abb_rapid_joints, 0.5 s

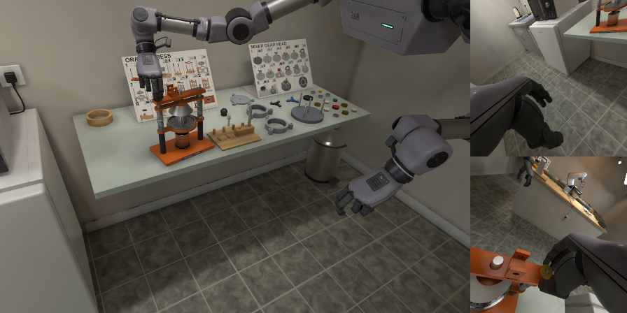R joints 55 15 42 46 -103 -95, 613 -326 1045, 0 0 -100, 0 100 0, 24, tips 15 26 124, 22 67 125, 5 63 126, -11 40 66, -27 38 60. L joints -48 12 139 15 -60 5, 200 256 947, -14 -15 -98, -99 10 12, 59, tips 15 -9 124, 24 -84 125, 5 -84 126, -11 -40 66, -27 -37 60. Torso joints 690. Base. Camera 713 649 1479, -31 -75 -58, -94 35 6
T_ROB_R: MoveAbsJ [55.0,15.4,41.8,46.2,-102.9,-94.7], vmax, fine, tool0;
T_ROB_R: g_MoveTo 23.8;
T_ROB_R: Set_thumb [14.5,25.8,124.3];
T_ROB_R: Set_index [22.2,66.6,125.3];
T_ROB_R: Set_middle [5.0,62.6,126.0];
T_ROB_R: Set_ring [-11.3,39.7,65.5];
T_ROB_R: Set_little [-27.0,37.6,59.8];
T_ROB_L: MoveAbsJ [-48.1,11.8,139.0,15.0,-59.9,4.9], vmax, fine, tool0;
T_ROB_L: g_MoveTo 59.4;
T_ROB_L: Set_thumb [15.1,-9.5,124.3];
T_ROB_L: Set_index [23.9,-83.9,125.4];
T_ROB_L: Set_middle [5.0,-83.9,125.7];
T_ROB_L: Set_ring [-11.3,-40.2,65.9];
T_ROB_L: Set_little [-27.0,-37.2,59.7];
Set_torso [689.7];
Set_base [0.0,0.0,0.0];

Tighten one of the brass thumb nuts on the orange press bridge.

T_ROB_R: MoveAbsJ [36.5,17.8,73.8,45.8,-89.7,-52.9], vmax, fine, tool0;
T_ROB_R: g_MoveTo 3.9;
T_ROB_R: Set_thumb [15.9,44.0,119.9];
T_ROB_R: Set_index [21.1,53.8,122.6];
T_ROB_R: Set_middle [5.0,53.4,122.0];
T_ROB_R: Set_ring [-11.4,40.4,60.9];
T_ROB_R: Set_little [-27.0,37.7,56.6];
T_ROB_L: MoveAbsJ [-48.1,11.8,139.1,14.9,-59.9,4.9], vmax, fine, tool0;
T_ROB_L: Set_thumb [15.0,-9.7,124.3];
T_ROB_L: Set_index [24.1,-84.3,125.4];
T_ROB_L: Set_middle [5.0,-83.8,125.7];
T_ROB_L: Set_ring [-11.6,-40.8,65.2];
T_ROB_L: Set_little [-27.1,-37.2,59.4];
